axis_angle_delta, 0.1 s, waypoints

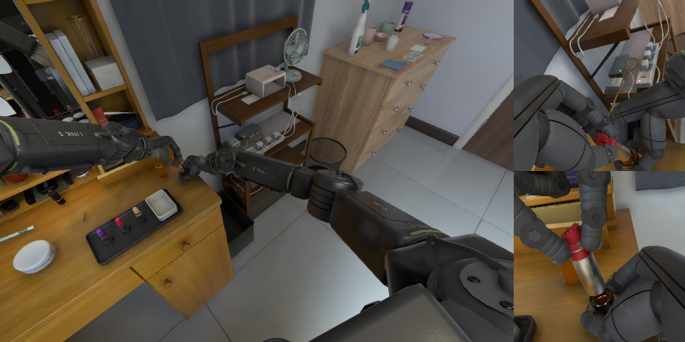R 658 2 12, -6 76 -65, 100 8 0, 0, tips 15 32 102, 15 41 102, 5 39 52, -9 36 47, -18 35 43. L 653 0 91, -3 -25 -97, -86 51 -10, 6, tips 12 -30 104, 20 -47 106, 6 -50 105, -8 -34 48, -18 -34 44. Base. Camera 128 -31 566, 62 -26 -74, -39 -92 0

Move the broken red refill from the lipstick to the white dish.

right position: 0.0 -0.1 0.0; rotation: 0.66 0.62 -0.43 0.7; thumb: 0.0 0.6 -0.2; index: 0.0 -0.4 -0.1; middle: 0.0 -0.1 0.1; ring: 0.0 0.0 0.0; little: 0.1 -0.1 0.1
left position: -0.8 0.8 1.4; gripper: 0.0; thumb: 0.3 -1.5 -0.6; index: -0.2 0.9 -0.3; middle: -0.1 0.8 -0.4; ring: -0.1 -0.1 -0.1; little: 0.0 0.0 0.0
base: 0.0 0.0 0.0
